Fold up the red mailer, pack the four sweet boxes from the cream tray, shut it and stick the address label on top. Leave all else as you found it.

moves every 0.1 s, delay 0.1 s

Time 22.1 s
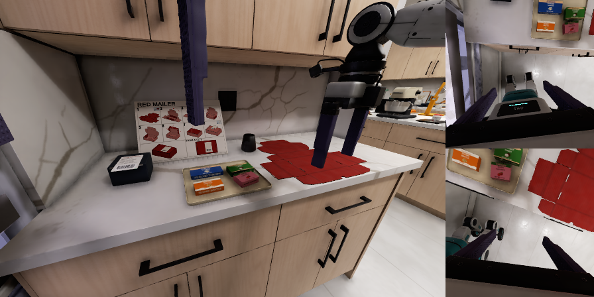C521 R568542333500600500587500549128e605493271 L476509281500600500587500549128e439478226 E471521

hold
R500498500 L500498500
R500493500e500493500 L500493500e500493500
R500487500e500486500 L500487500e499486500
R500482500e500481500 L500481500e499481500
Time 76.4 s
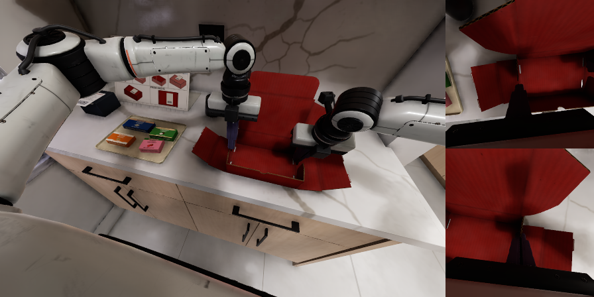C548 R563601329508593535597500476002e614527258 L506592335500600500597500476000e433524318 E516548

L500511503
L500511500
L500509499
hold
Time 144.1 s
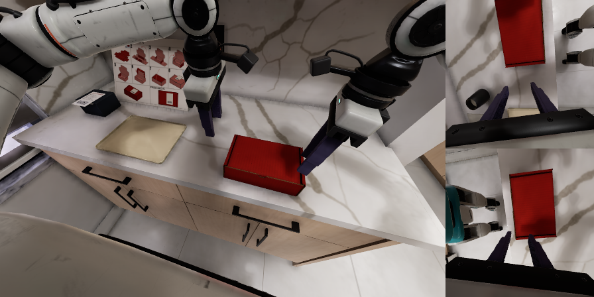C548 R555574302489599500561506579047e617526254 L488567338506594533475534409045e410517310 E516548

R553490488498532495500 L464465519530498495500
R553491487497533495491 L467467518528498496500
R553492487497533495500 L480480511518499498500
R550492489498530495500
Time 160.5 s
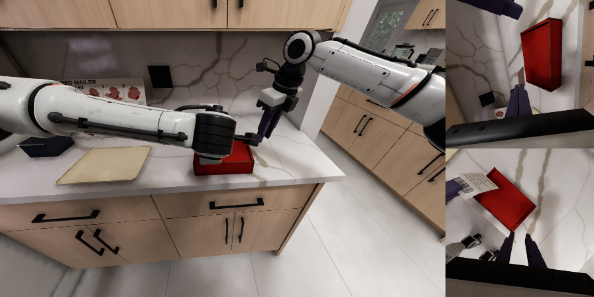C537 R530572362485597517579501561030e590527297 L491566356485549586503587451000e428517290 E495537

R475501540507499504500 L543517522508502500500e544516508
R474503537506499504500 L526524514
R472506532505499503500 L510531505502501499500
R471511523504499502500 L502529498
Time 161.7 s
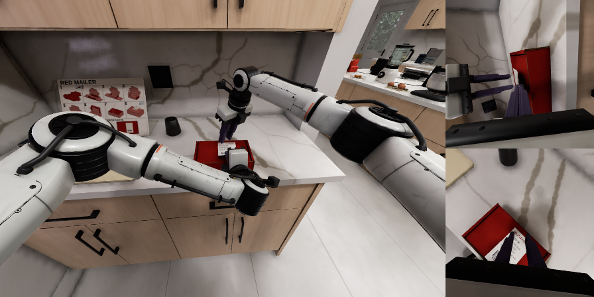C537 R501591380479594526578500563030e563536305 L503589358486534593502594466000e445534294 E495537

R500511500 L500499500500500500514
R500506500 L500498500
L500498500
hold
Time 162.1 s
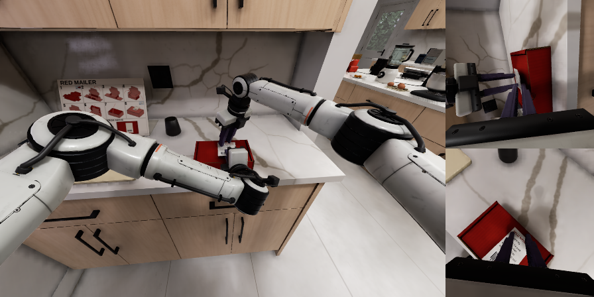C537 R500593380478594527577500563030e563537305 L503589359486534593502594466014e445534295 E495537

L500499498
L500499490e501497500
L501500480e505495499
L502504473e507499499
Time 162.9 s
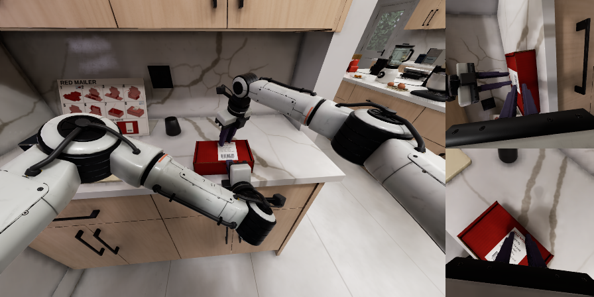C537 R500592380478594527577499563030e563537305 L504595347486534593502594466014e448537295 E495537

R501506491 L499513505
R501506484 L500506502
R501506479
R502506478 L500500501
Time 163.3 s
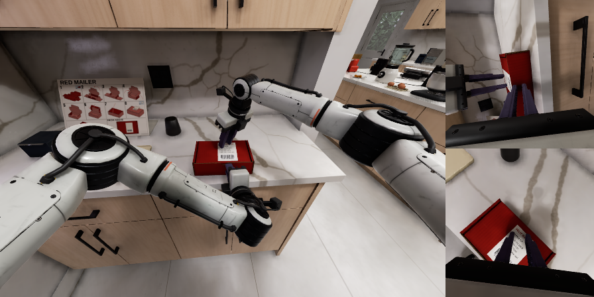C537 R501593375478594528577499563030e569537304 L504598348486534593502594466014e448539294 E495537

R502507477
R502507477
R502507478
R501507480
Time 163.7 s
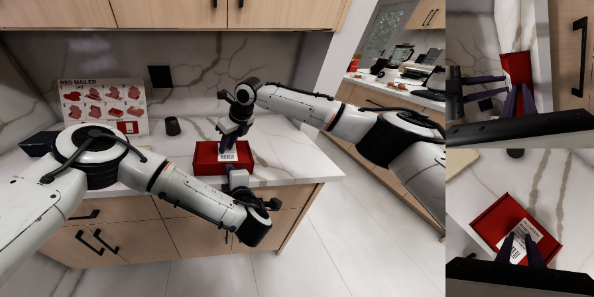C537 R501593367478593529577499563030e576538303 L504598348487534593502594466014e448539295 E495537

R501507484
R501506490
hold
hold
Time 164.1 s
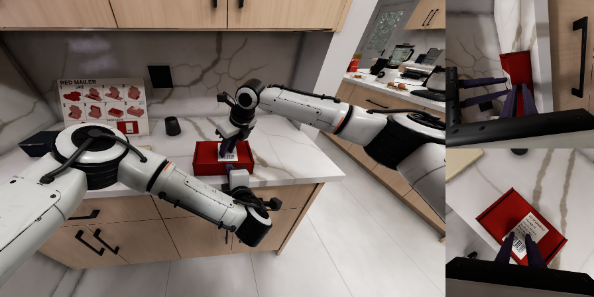C537 R501593363478593528577499563030e578538303 L504598348487534593502594466014e448539295 E495537

R501506498
R501502498 L498497500500500500504
R502484498e500488499 L492480491
R506463499499500500509 L483461482500500500524
R519455501 L468456479e467468498
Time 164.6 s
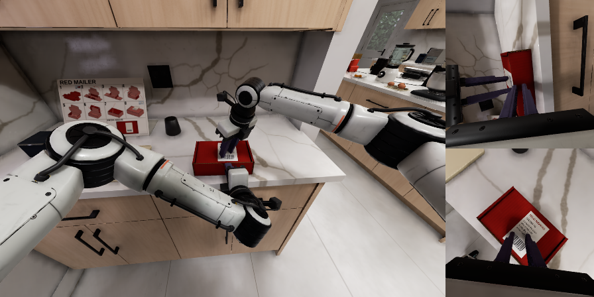C537 R502588362478594527577500563030e578533302 L502592345487534593502594466020e443533294 E495537

R535462502500500500519 L455459483500499500529e455467495
R545470503 L449462487e450467489
R549477502499500500511 L451465488
R551478502 L469478492
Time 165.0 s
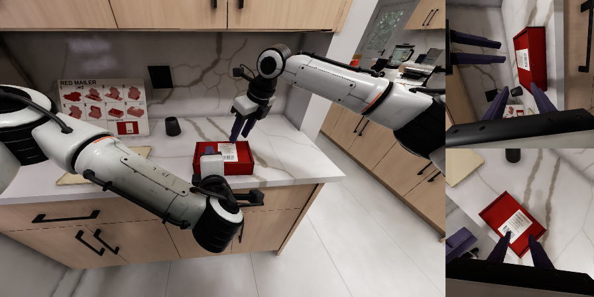C537 R518573363478594527577500563058e590528297 L482575338487534593502594466060e422519290 E495537

R548480503 L489493497
R530488502
R510497501
hold
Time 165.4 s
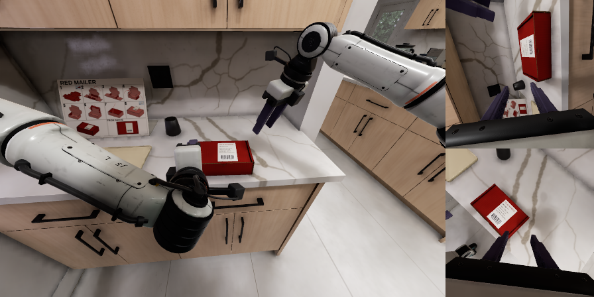C537 R534566364477594526577501564060e597527294 L477571337486534593502594466060e419518289 E495537

hold
hold
hold
hold
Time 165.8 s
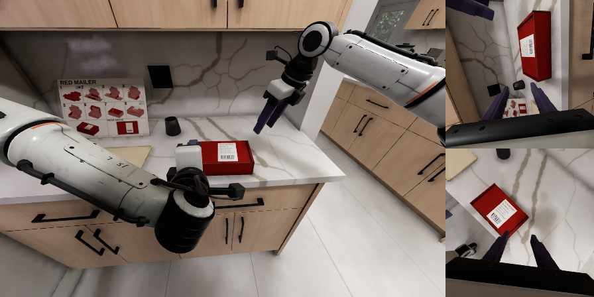C537 R534566364478594526577500563060e597527294 L477571337486534593502594466060e419518289 E495537

R500500501
hold
hold
hold
hold
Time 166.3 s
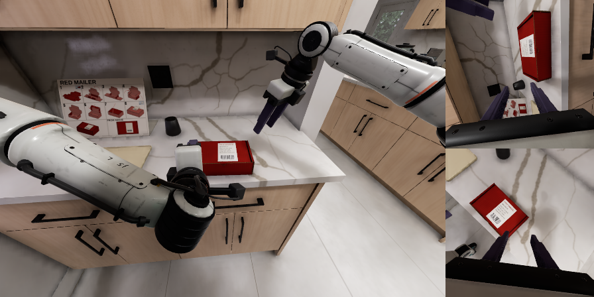C537 R534566364478594526577500563060e596527294 L477571337486534593502594466060e419518289 E495537

hold
hold
hold
hold
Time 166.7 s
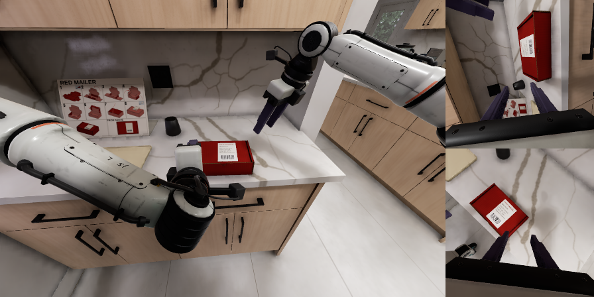C537 R534566364478594526577500563060e596527294 L477571337486534593502594466060e419518289 E495537

hold
hold
hold
hold
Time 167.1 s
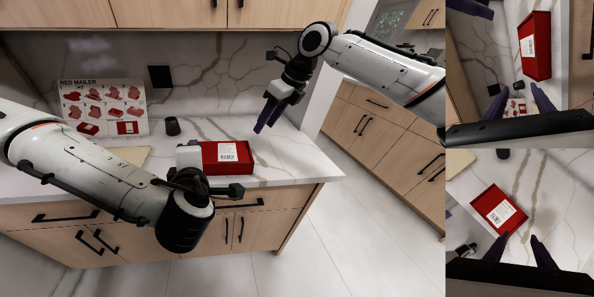C537 R534566364478594526577500563060e596527294 L477571337486534593502594466060e419518289 E495537

done
